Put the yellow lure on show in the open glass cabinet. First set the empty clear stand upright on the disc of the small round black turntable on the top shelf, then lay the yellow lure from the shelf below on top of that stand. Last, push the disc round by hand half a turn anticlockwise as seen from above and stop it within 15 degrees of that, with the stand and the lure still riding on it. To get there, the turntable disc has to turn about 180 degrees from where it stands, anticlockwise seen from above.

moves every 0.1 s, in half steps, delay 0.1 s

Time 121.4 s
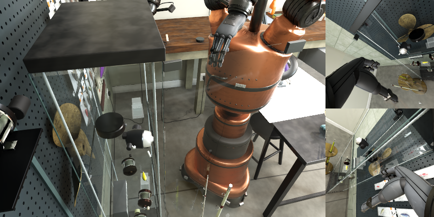C540 R479593464500600499442499419080t513490603i518589604m503590605r489590602e526492528 L539573397500600500559500581081t513510603i518411604m503411605r489410602e619490441

hold
Rm500499500
Ri498500500m500484499r500491501
Ri496500500m500463488r500464495
Ri496500500m501454468r502447472
Ri497500500m502466463r502458456
Rr502482465
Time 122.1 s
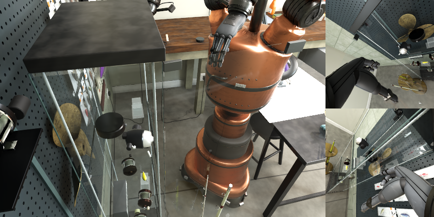C540 R479593464500600499442499419064t513490603i514589604m504544583r490542586e526492528 L539573397500600500559500581081t513510603i518411604m503411605r489410602e619490441

Rr501497483
Rm500499494r500499494
Rm500500496r500500495
R500502500 L500502500
R500510500e500510500 L500510500e500510500
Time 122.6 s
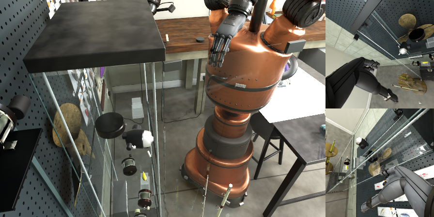C540 R479593464500600499442499419060t513489603i513589604m505537563r491533556e526492528 L539573397500600500559500581081t513510603i518411604m503411605r489410602e619490441

R500520500e502522501 L500520500e502522501
R502530501e502532501 L502530501e502532501
R500536500e500538500 L502536501e500538500
R500546500e498542496 L500546500e498542499
R500550500e495544494 L500550500e496544499
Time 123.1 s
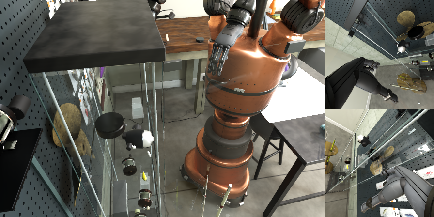C540 R479601464500600499442499419060t513489603i513589604m505537563r491534556e526498528 L539581397500600500559500581081t513510603i518411604m503411605r489410602e619497441

R500548500e496542495 L500548500e496542499
R502542501e498540499 L499542502e498540499
R502536501e502538501 L502538501e500540500
R502536501e502540501 L502538501e502540501
R500540500e500540500 L502540501e500540500
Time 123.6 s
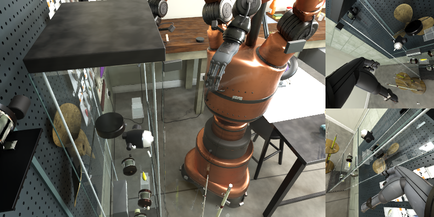C540 R479613464500600499442499419060t513489603i513589604m505537563r491534556e525510527 L539593397500600500559500581081t513510603i518411604m503411605r489410602e618508441

R500540500e500540500 L500538500e500540500
R500540500e500540500 L500538500e500540500
R500538500e502540501 L500538500e500540500
R500540500e500540500 L500540500e500540500
R500536500e502540501 L500538500e500540500
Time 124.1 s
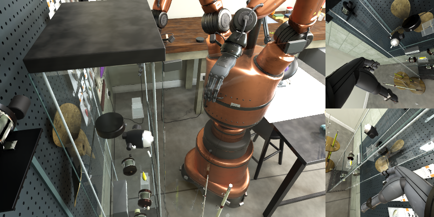C540 R479625464500600499442499419060t513489603i513589604m505537563r491534556e525521527 L539604397500600500559500581081t513510603i518411604m503411605r489410602e618519441

R500538500e502540501 L500538500e502540501
R500540500e502540501 L502538501e502540501
R502542501e500542500 L502542501e500540500
R502540501e502540501 L500540500e500542500
R500540500e500540500 L500540500e500542500
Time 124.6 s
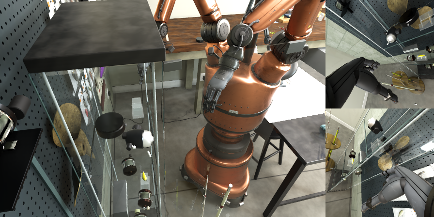C540 R479636464500600499442499419060t513489603i513589604m505537563r491534555e525532527 L539616397500600500559500581081t513510603i518411604m503411605r489410602e618531441

R500540500e500542500 L500540500e500542500
R500540500e502542501 L500540500e500542500
R500536500e502540504 L502538501e503542500
R500530500e505538506 L502530501e506540499
R502522501e505530506 L500520500e504530501
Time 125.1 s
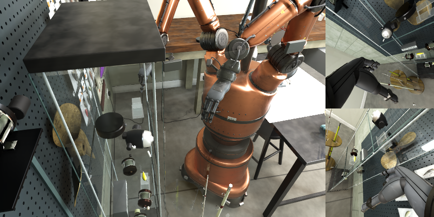C540 R479647464500600499442499419060t513489603i513589604m505537563r491534556e525544527 L539626397500600500559500581081t513510603i518411604m503411605r489410602e618542441

R502512501e502516504 L500512500e502516501
hold
hold
R510502500502502497500t500505501i500495501 L512510501501500498500
R522504496507504493500t500507502i500492502 L522520504505498496500
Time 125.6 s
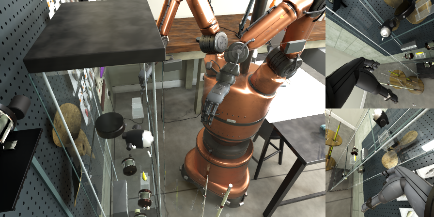C540 R479649464501600499441500419060t513490603i513588604m505537563r491534555e526548528 L539629397500600500559500581081t513510603i518411604m503411605r489410602e619546441

R534504495510506490500t500521503i500480503m500500498r500500498 L534530505509496494500
R543504492512510487500t500506500i500494500m500500499r500501500 L541538505510496493500
R557502487517514483500m500500501r500500501 L550546506513498489500
R568496475520516482500t500497499m500500501r500500501e529488464 L554550507514496488500
R569482456517520487500t500512500i500487500m500500499r500500499e535488459 L556550508514496491500
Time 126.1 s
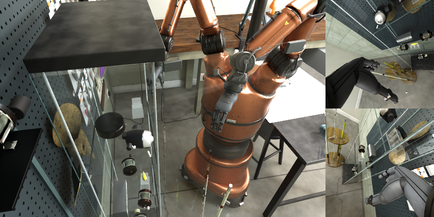C540 R492650462514598511435517426043t513501605i513577605m505537562r491534556e530546522 L550639399507599510556488582081t513510603i518411604m503411605r489410602e621547440

R564468435511522495500t500500499i500501500m501500500r501500500 L556552508514496491500
R546454422501520506500i500504500m500500501r500500501 L556552508513496489500
R529446415495518514500t500494499m500500501r500500501 L556552508514496488500
R519442412492518519500t500497500 L554550507514496488500
R512440412489516522500 L555552505513496489500
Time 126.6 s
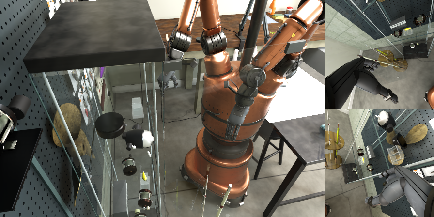C540 R505639443513598512422518440043t513502604i513578606m505537563r492534556e541543512 L566653402517596523551472581081t513510603i518411604m503411605r489410602e623548436

R506440413489518522500 L557552507514496491500
R495444418489520522500 L553550509514496491500
R472454430489524522500 L551548508513496489500
R449466448490526520500 L547544507513496489500
R428482470493528517500 L540538507510496493500
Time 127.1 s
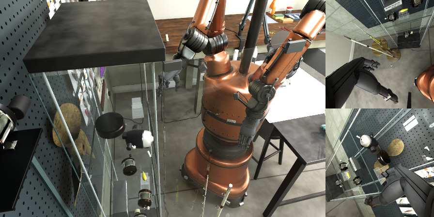C540 R502625421495600502410496456044t513501604i513578606m505537563r492534556e554544497 L581667404525590536544457578081t513510603i518411604m503411605r489410602e622552430

R417496489495528514500 L533530506507498493500
R420502499496524509500 L524522505505498494500
R429504503497520508500 L516514502
R442504505498516506500 L509506501503500500500
R453502503498514506500
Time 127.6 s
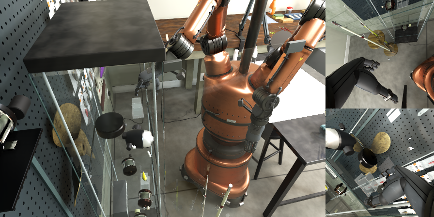C540 R481624418485599501404486478044t513501604i513578606m505537563r492534556e553550484 L588673405528587541541450577081t513510603i518411604m503411605r489410602e621555426

R467502501499510504500 L500500500
R477502501500506503500
R489500502499502502500
hold
R502498501
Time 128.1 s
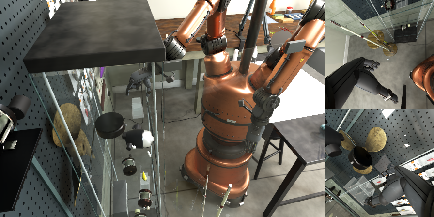C540 R474625418483598501403483484044t513501604i513578606m505537563r492534556e551553479 L588674405528586542541450576081t513510603i518411604m503411605r489410602e621555425

hold
R498502499t500506500i500496500
R495514496
R490528493500498500500t500505500i500496500
R490536493t500504500i500496500
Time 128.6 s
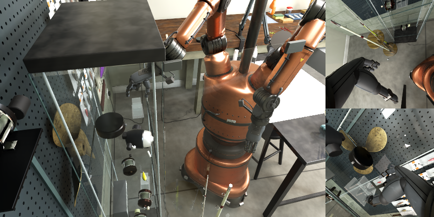C540 R473627418483598501403483484037t513506604i513574606m505537563r492534556e551554479 L588674405528586542541450576081t513510603i518411604m503411605r489410602e621555425

R492536494500498500500t500504500i500496500
R497530498i500496500
R500522500t500504500i500496500
R500512500t500504500i500496500
Rt500504500i500495500
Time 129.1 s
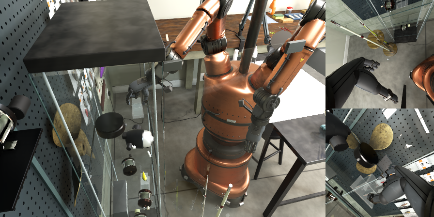C540 R472635417483598501403483483029t513511604i513568606m505537563r492534556e550557474 L588674405528586542541450576081t513510603i518411604m503411605r489410602e621555425

Rt500504500i500495500
R500498503t500504500i500495500
Rt500504500i500494500
Rt500504500i500494500
Rt499500500i500498499
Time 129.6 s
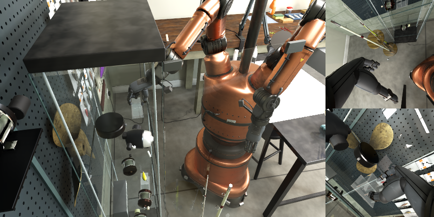C540 R472636417483598501403483483020t513516604i513561606m505537563r492534556e550558473 L588674405528586542541450576081t513510603i518411604m503411605r489410602e621555425

Rt500504499i500495498m500500499r500500499
Rt501507499i501493498m500500497r500500497
Rt501508499
Rm500500497r500500498
Rm500500497r500500498
R500496500r500500498
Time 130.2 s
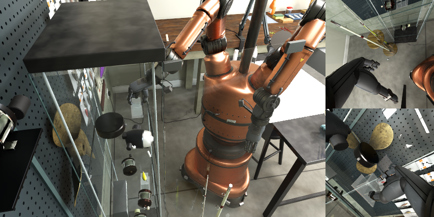C540 R472635417483599501403483483019t513516604i513559605m505537560r492534553e550558473 L588674405528586542541450576081t513510603i518411604m503411605r489410602e621555425

R498486499m500500497r500500498
R498472499
R496456495m500500498r500500498
R488448486
R470456466
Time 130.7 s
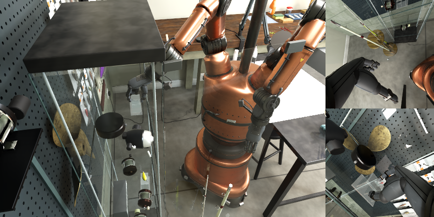C540 R471630416483598500403483483019t513516604i513559605m505537556r492534550e549556476 L588674405528586542541450576081t513510603i518411604m503411605r489410602e621555425

R453468449m500501499r500501499
R445480440
R446490438
R453496446499502502500
R458496452
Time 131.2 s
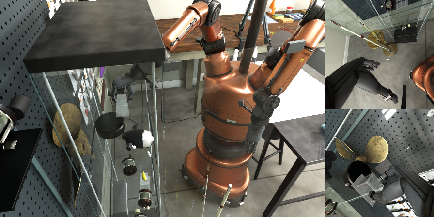C540 R459622403483599501403483483019t513516604i513559605m505538554r492535549e537566469 L588674405528586542541450576081t513510603i518411604m503411605r489410602e621555425

R466498458
R472500467
R480504476
R489506485
R496504492
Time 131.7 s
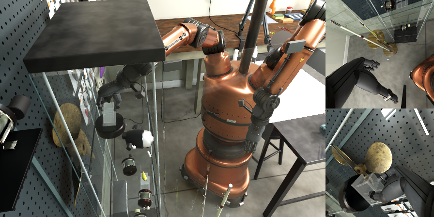C540 R450623393483599501403483484019t513516604i513559605m505538554r492535549e527583461 L588674405528586542541450576081t513510603i518411604m503411605r489410602e621555425

hold
hold
hold
hold
hold
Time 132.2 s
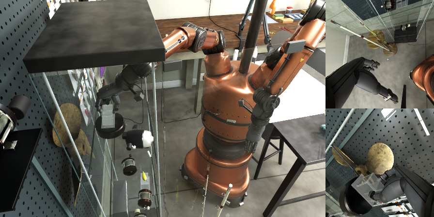C540 R449624392483598500403483484019t513516604i513559605m505538554r492535549e526586460 L588674405528586542541450576081t513510603i518411604m503411605r489410602e621555425

R499496502
hold
hold
hold
R502502501
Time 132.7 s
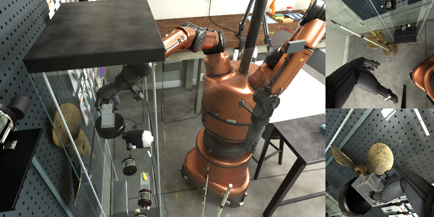C540 R449623392483598500403483484019t513516604i513559605m505538554r492535549e526586460 L588674405528586542541450576081t513510603i518411604m503411605r489410602e621555425

R501506506
R500506507
R499508504
R499510502
R500510500
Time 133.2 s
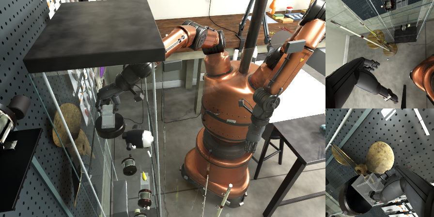C540 R449625393482598500403483484019t513516604i513559605m505538554r492535549e527584461 L588674405528586542541450576081t513510603i518411604m503411605r489410602e621555425

R500510500
R500510500
R502496501
hold
R500498500
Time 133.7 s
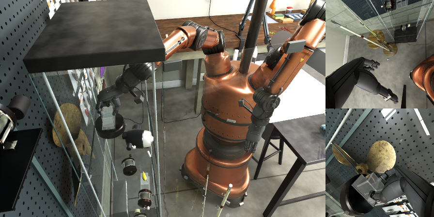C540 R449626393482598500403483484019t513517604i513560605m505538554r492535549e527584461 L588674405528586542541450576081t513510603i518411604m503411605r489410602e621555425

hold
hold
hold
Rt501504500i500496500
Rt500501500i500499500
Rt500498500i500502500
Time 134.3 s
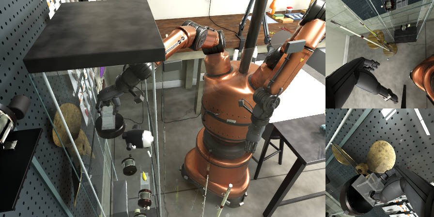C540 R449626393483598500403483484019t513517604i513560605m505538554r492535549e527584461 L588674405528586542541450576081t513510603i518411604m503411605r489410602e621555425

Rt500496500i500504500
Rt500492500i500508500m500500501r500500501
Rt500491500i500510500m500499504r500499504
Rm500499506r500499505
Rm500499506r500499504
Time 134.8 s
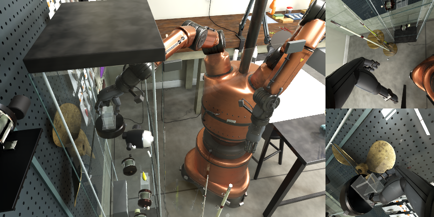C540 R449626393483598500403483484030t513510605i513569605m505537556r492535550e527584461 L588674405528586542541450576081t513510603i518411604m503411605r489410602e621555425

Rr500500503
Rm500500502
hold
hold
R500494500
R502482501
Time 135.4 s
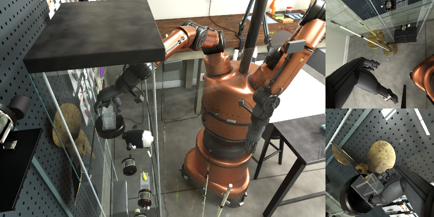C540 R449626393482598500403483484036t513506604i513572605m505536562r492534555e527584461 L588674405528586542541450576081t513510603i518411604m503411605r489410602e621555425

R510476503
R531476505
R553484509
R576492511
R589500513500502497500
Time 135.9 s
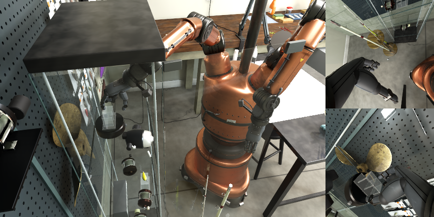C540 R457621394482598500403483484036t513506604i513572605m505536562r492534555e532577463 L588674405528586542541450576081t513510603i518411604m503411605r489410602e621555425

R598504514
R601506514
R602506512498500499500
R599514513
R595530512500502497500
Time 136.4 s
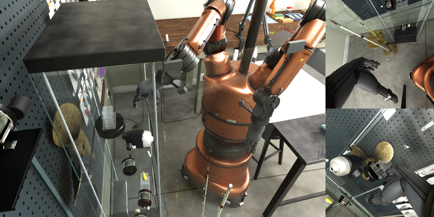C540 R488624398484599499403484485036t513506604i513572605m505536562r492534555e555560469 L588674405528586542541450576081t513510603i518411604m503411605r489410602e621555425

R586548508
R569568503500502497500
R552584500
R531594498498500499500
R515600496497500498500
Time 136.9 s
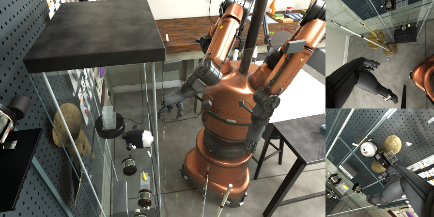C540 R505641399485599499402485486036t513506604i513572605m505536562r492534555e566561467 L588674405528586542541450576081t513510603i518411604m503411605r489410602e621555425

R505600496
R501602496500502497500
R499602494500502497500
R500602493
R500602493498500499500
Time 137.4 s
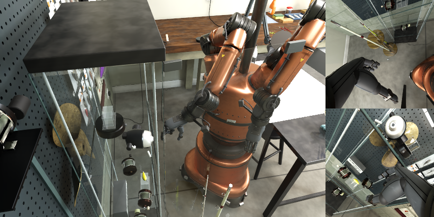C540 R506669398488599498402487488036t513506604i513572605m505536562r492534555e570576456 L588674405528586542541450576081t513510603i518411604m503411605r489410602e621555425

R495600494497500498500
R486598492
R475598490498500499500
R461590486497502498500
R446582486
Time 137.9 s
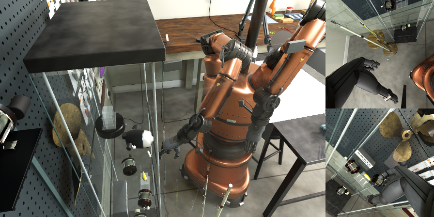C540 R502697396489599497401489489036t513506604i513572605m505536562r492534555e568598446 L588674405528586542541450576081t513510603i518411604m503411605r489410602e621555425

R437570484498500499500
R435556485498500499500
R436540486
R444528489498500499500
R453520490
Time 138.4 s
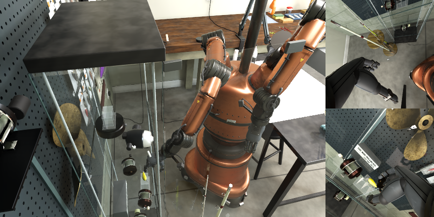C540 R485713392491599495401491490036t513506604i513572605m505536562r492534555e551617444 L588674405528586542541450576081t513510603i518411604m503411605r489410602e621555425

R463514493
R474512496
R484506495
R491502499
hold
